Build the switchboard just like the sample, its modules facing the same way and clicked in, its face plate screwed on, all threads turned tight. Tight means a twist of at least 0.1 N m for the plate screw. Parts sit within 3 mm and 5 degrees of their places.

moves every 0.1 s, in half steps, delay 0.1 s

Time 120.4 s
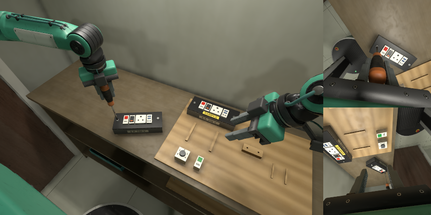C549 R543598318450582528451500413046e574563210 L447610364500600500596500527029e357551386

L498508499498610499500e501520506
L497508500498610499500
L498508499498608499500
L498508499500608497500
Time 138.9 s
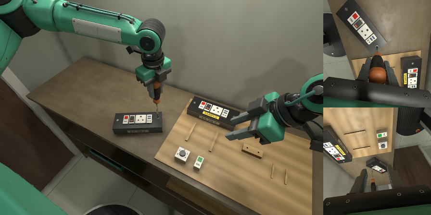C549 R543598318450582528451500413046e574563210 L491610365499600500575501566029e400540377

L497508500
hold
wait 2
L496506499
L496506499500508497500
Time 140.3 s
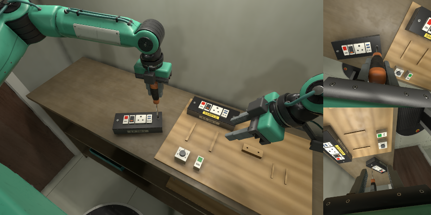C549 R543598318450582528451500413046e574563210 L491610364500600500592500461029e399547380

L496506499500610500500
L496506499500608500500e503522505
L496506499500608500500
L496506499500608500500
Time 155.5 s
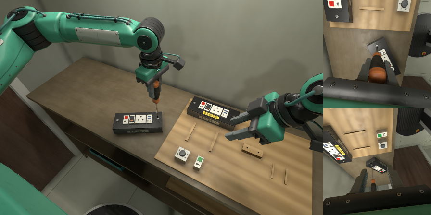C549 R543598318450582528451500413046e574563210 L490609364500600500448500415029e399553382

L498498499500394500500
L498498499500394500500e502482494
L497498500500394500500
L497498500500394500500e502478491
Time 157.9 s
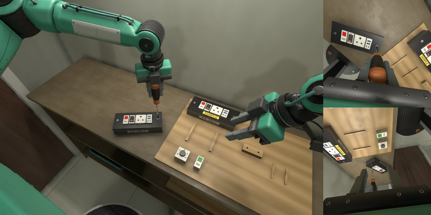C549 R543598318450582528451500413046e574563210 L491610365500600500600500504029e399540378

L496506499500610500500
L497506497500610500500e504526508
L497506497500608500500
L496506499500608500500
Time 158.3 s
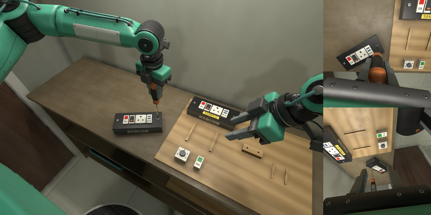C549 R543598318450582528451500413046e574563210 L491610364500600500572500431029e399545380

L497506500500608500500e504528508
L497506500499608502500
L496506499500610500500e503524505
L496506499500610500500
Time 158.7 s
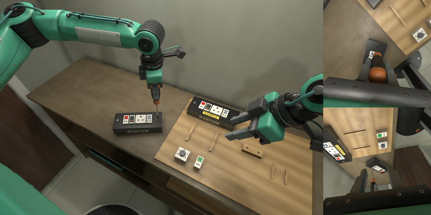C549 R543598318450582528451500413046e574563210 L491610364500600500500500400029e399550381

L496506499500608500500e503524505
L496506499500608500500
L496506499500608500500e501524506
L496506502500608500500
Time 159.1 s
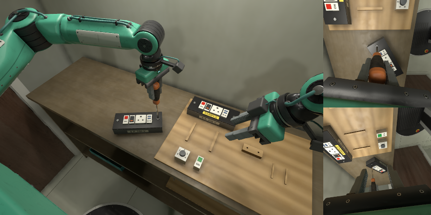C549 R543598318450582528451500413046e574563210 L491610364500600501428501431029e399554382

L496506502500608500500e503516503
L497506500500608500500
L497506500500608500500
L497506500500608500500e506520502
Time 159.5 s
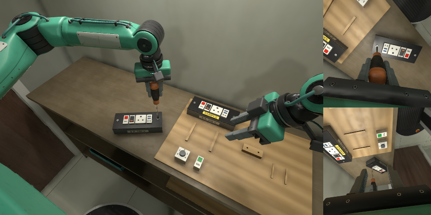C549 R543598318450582528451500413046e574563210 L490611365500600500400500504029e399557383

L497506500500608500500
L497506500500608500500e504516501
L497504500500602500500
L496496499500564500500
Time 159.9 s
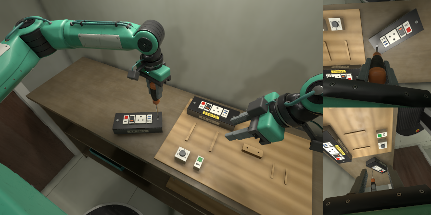C549 R543598318450582528451500413046e574563210 L491611365500600500433500574029e399560383

L496488499
L496486499500490500500
L497490497500472500500
L497496497500466500500e505488497
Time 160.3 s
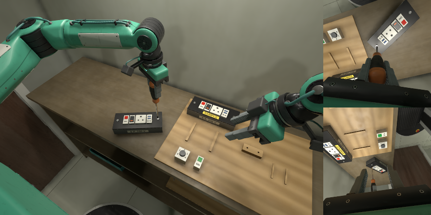C549 R543598318450582528451500413046e574563210 L490609365500600500441500581029e399561384

L498498499500466500500
L497498500500466500500
L496498499500460500500
L496498499500434500500
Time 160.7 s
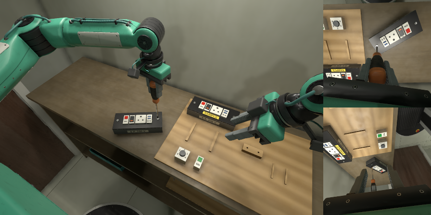C549 R543598318450582528451500413046e574563210 L490609365500600499422500563029e399559383

L497498497500410500500e503490497
L497498497500398500500
L497496497500394500500
L498498499500394500500e504484495
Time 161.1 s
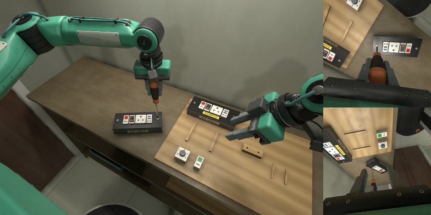C549 R543598318450582528451500413046e574563210 L490609364500600500400500500029e399557383

L498498499500394500500
L497498497500394500500
L497498497500394500500e502484494
L497496500500394500500
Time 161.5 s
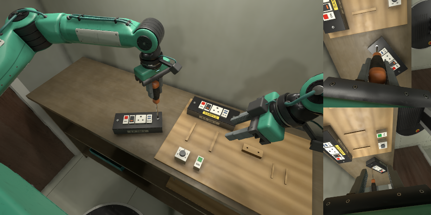C549 R543598318450582528451500413046e574563210 L490609364500600500431500428029e399554382

L497496500500394500500e505482494
L498498499500394500500
L497498500500394500500e504482493
L497498500500394500500
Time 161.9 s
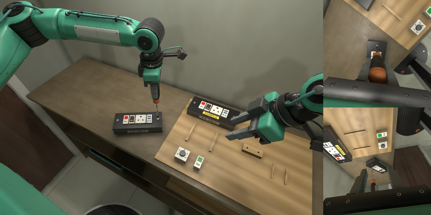C549 R543598318450582528451500413046e574563210 L491609364500600500503500400029e399550381

L498498499500394500500e504482493
L498498499498394499500
L497498500498394499500e502478491
L497496500500394500500
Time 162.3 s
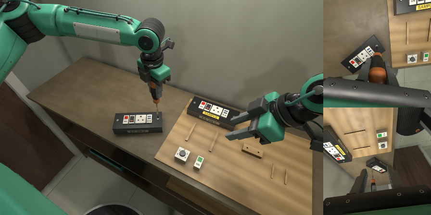C549 R543598318450582528451500413046e574563210 L491609364500600500574500432029e399546380

L496496499500394500500
L497498500500394500500e505476488
L497498500500394500500
L497498500500394500500
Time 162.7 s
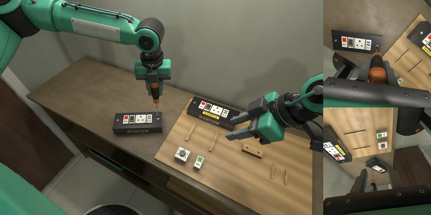C549 R543598318450582528451500413046e574563210 L491609365500600500600500506029e399540377

L496500499500400500500e506478487
L497502500500438500500
L498506499
L498510499500496500500
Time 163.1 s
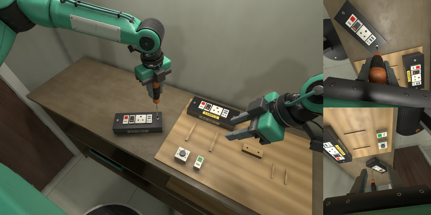C549 R543598318450582528451500413046e574563210 L491610365500600500581500559029e400535375

L496510499
hold
hold
hold
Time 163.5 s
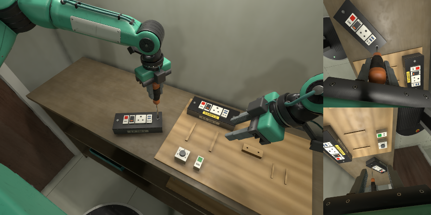C549 R543598318450582528451500413046e574563210 L491610365500600500580500560029e400535375

L497506500500546500500
L496506499500590500500e501530514
L496506499500606500500
L496506499500608500500e501532514
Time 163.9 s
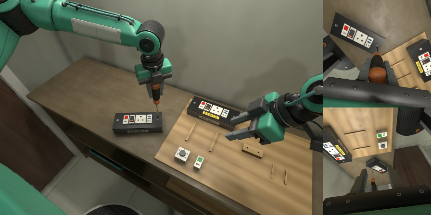C549 R543598318450582528451500413046e574563210 L491611365500600500598500522029e400538376

L496506499500610500500
L496506499500608500500e501530511
L496506499500608500500
L496506499500610500500e502530510
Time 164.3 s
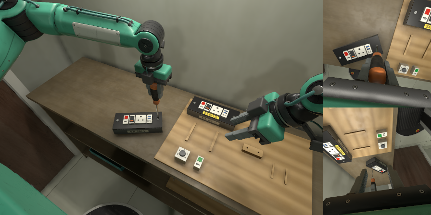C549 R543598318450582528451500413046e574563210 L491611364500600500584500445029e399544379

L494506501500610500500
L494506501500608500500e504528508
L494506501500608500500
L496506502500608500500e506524505
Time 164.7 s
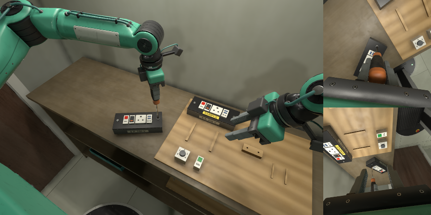C549 R543598318450582528451500413046e574563210 L490611364501600500518500402029e399549381

L497506500502608501500
L497506500502608501500e507522504
L496506502500610500500
L496506502500608500500e505520504
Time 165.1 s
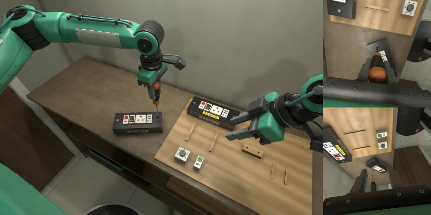C549 R543598318450582528451500413046e574563210 L491611365500600500442500419029e399553382

L496506502500608500500
L497506500502608501500
L497506500503608500500e503518503
L496506502501608498500
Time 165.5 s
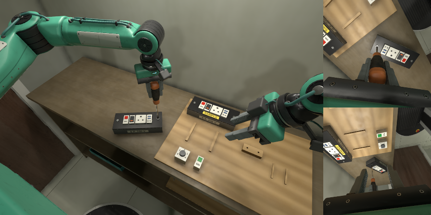C549 R543598318450582528451500413046e574563210 L491611365500600500401500485029e399557383

L496506502500608500500e503518503
L497506500500610500500
L497506500503610500500e507516501
L497506500503600500500
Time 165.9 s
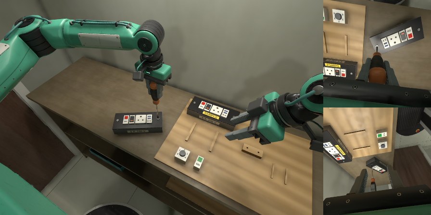C549 R543598318450582528451500413046e574563210 L491611365500600500421500561029e399560383

L497502500500562500500
L497498500500524500500
L497496500
L496492499
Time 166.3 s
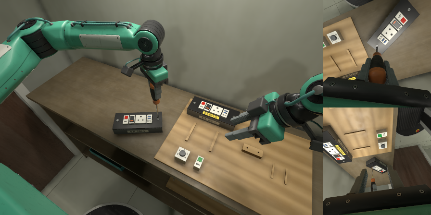C549 R543598318450582528451500413046e574563210 L491611365500600499449501586029e399561384

L496488499
L496488499503494500500
L498494499500456500500e503488497
L498498499500416500500
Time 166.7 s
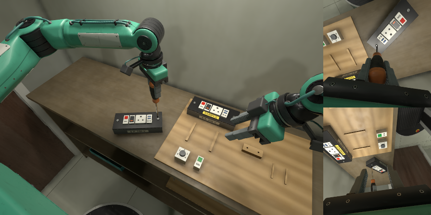C549 R543598318450582528451500413046e574563210 L490609365500600500444500583029e399560384

L496496499500398500500
L496496499500394500500e500488497
L496498499500394500500
L497498497500396500500e501484496
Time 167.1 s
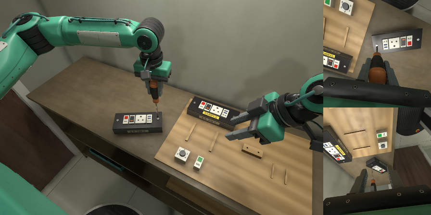C549 R543598318450582528451500413046e574563210 L490609365500600500402500521029e399557383

L497498497500396500500
L496498499500394500500
L497498497500394500500e501486496
L498496499500394500500
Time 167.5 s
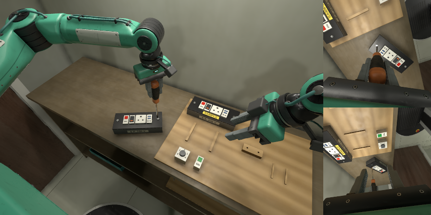C549 R543598318450582528451500413046e574563210 L490609365500600500417500445029e399555382

L498496499500394500500e502482494
L497498497500394500500
L496498499500394500500e502482494
L497498500500394500500
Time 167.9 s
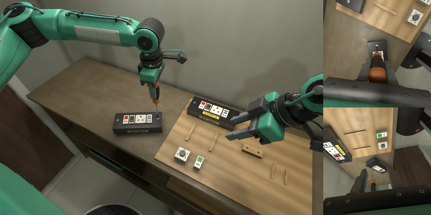C549 R543598318450582528451500413046e574563210 L490609364500600500481500402029e399550381

L498498499498394499500e504480493
L498498499500396500500
L497498497500394500500
L498498499500394500500e503478490
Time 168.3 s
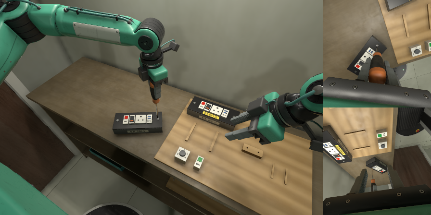C549 R543598318450582528451500413046e574563210 L491609364499600500557500418029e399546380

L497498500500394500500
L497496500500394500500
L498496499500394500500e505476488
L498498499501394498500
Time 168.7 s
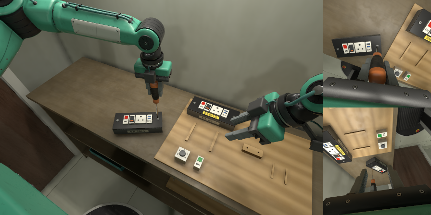C549 R543598318450582528451500413046e574563210 L491609365500600500599500485029e399541378

L497498500501394498500e507474485
L497500500500402500500
L497502500500440500500
L497508500500480500500
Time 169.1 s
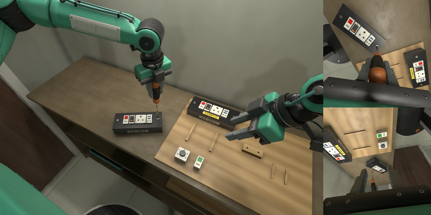C549 R543598318450582528451500413046e574563210 L491609365500600500584500555029e400535375

L496510499
L496508499
hold
L497506500500500500500
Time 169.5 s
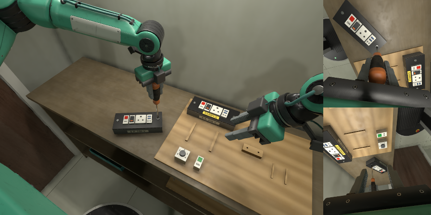C549 R543598318450582528451500413046e574563210 L491611365500600500582500558029e400535375

hold
hold
L497506497500546500500e505512504
L497506497501590498500
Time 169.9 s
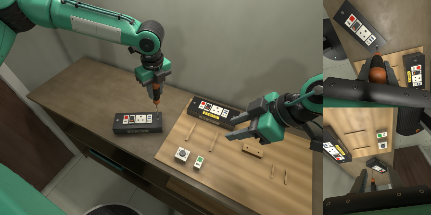C549 R543598318450582528451500413046e574563210 L491611365500600500584500555029e400535375

L497506497500606500500
L496506499500608500500e500534516
L496506499498608499500
L496506499500608500500e501530511
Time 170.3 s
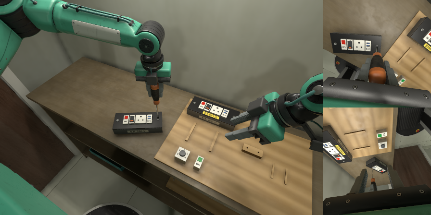C549 R543598318450582528451500413046e574563210 L491611364500600500598500480029e400540377

L496506499500610500500
L496506499500608500500e502530510
L496506499499608502500
L496506499499608502500e504528508
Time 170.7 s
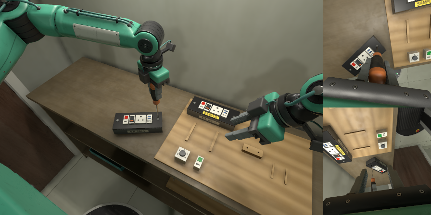C549 R543598318450582528451500413046e574563210 L491611364500600500554500416029e399545380

L494506501500608500500
L494506501500610500500e502524507
L494506501499610502500
L497506500502608501500
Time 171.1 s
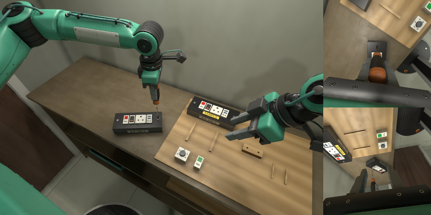C549 R543598318450582528451500413046e574563210 L490611364501600500476500403029e398550381

L496506499502608501500e503524505
L496506502500604500500
L497498500500500500500e503502500
hold
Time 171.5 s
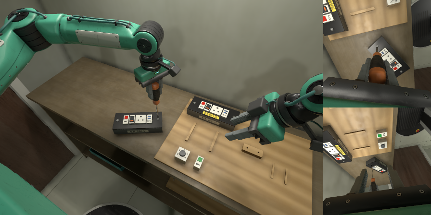C549 R543598318450582528451500413046e574563210 L490611365501600500421500439029e398554382

hold
hold
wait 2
L496502499
L496506499500506500500
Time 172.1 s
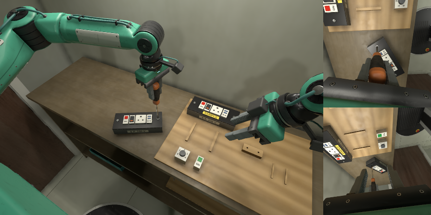C549 R543598318450582528451500413046e574563210 L490611364500600500433500426029e399553382

L496508499502534501500
L496508502502558501500
L496508502499544502500
hold
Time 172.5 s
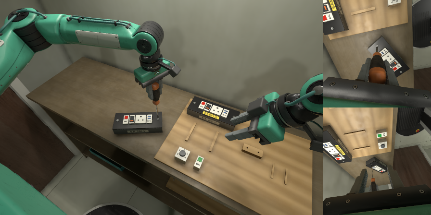C549 R543598318450582528451500413046e574563210 L490611364501600501418501442029e399555383

hold
L496508499502504501500
L496506499502502501500
L496504499502494501500
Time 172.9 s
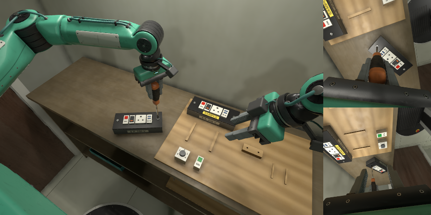C549 R543598318450582528451500413046e574563210 L490611365501600500415501448029e398556383

L496502499502484501500e505494497
L496494499502486501500
L496486499
L500476497500494500500
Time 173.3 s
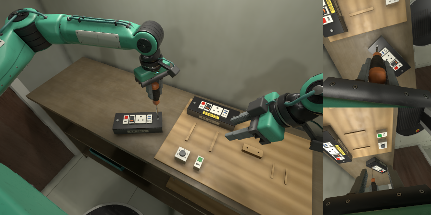C549 R543598318450582528451500413046e574563210 L490611364501600500419501441029e398554383

L505472491497488497500
L511476480494472492500
L519482471490456490500e505496497
L525486463487446487500e505496497
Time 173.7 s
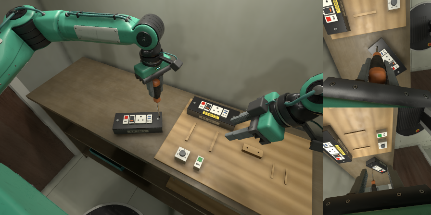C549 R543598318450582528451500413046e574563210 L492606363503600498427501432029e399553382

L530490460485440487500e508498496
L532492459482438488500e511502496
L532494459480438489500e510506498
L532494459478438489500e510506498
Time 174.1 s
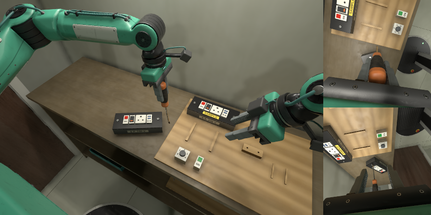C549 R543598318450582528451500413046e574563210 L499604355514599491462497407029e400551381

L530494457476440491500e510506498
L530496457475440492500e510506498
L532496459472440493500e510506498
L530498460470442496500e513510497
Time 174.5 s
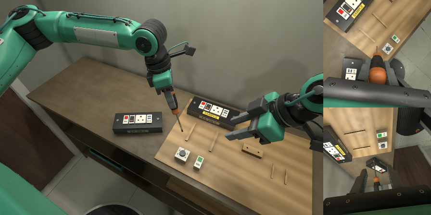C549 R543598318450582528451500413046e574563210 L507603346527595484507482402029e402552380

R494498501 L529498459468442497500e510508498
R482496509 L527498460467442496500e510508498
R468494517 L524498465466444498500e506508499
R453494526 L520498472464446499500e504510501
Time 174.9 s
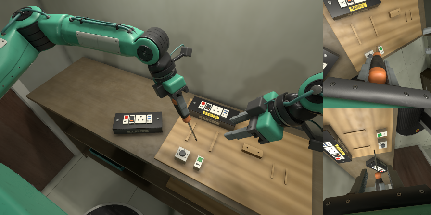C549 R542598319450582528451500413046e574562211 L514603337539589478546460421029e404553380

R446494528 L516498477464452499500e500510503
R453500526 L512500482472464500500
R466502519 L509502486482474500500
R481502508 L504500493490486500500
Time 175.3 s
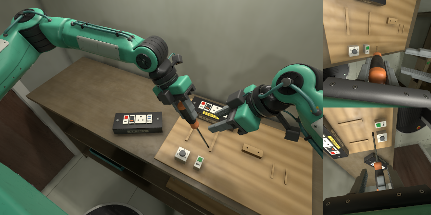C549 R532598324450582527451500413046e574559218 L519604332548583471568444453029e405554380

hold
hold
L496498499
hold
hold
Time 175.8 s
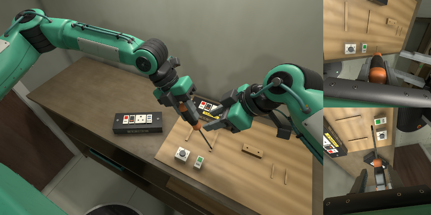C549 R530598325450582527451500413046e574559219 L519604331550581471571442460029e405554380

R482518506500502500500
R467536515
R466542516
R472538516
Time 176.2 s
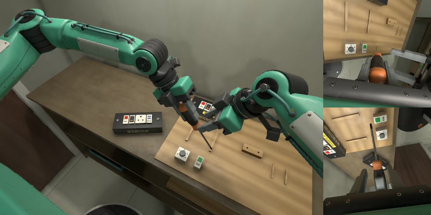C549 R525603327450582528451500413046e575559221 L519604331550581471571442460029e405554380

R478530511
R483520504
R490508502
hold
